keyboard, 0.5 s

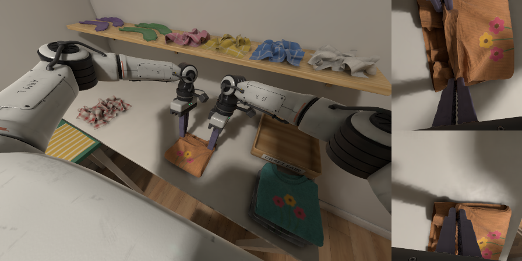R 66 461 311, -19 96 -21, -44 -28 -85, 5. L -58 461 379, -10 96 -26, -47 -28 -84, 4. Base. Head 24 49. Camera 1280, 0 76 65, 100 0 0

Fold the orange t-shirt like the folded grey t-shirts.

R> d5 f5 w9 i3 l2 z21 L> d5 f4 w9 i3 l2 z22
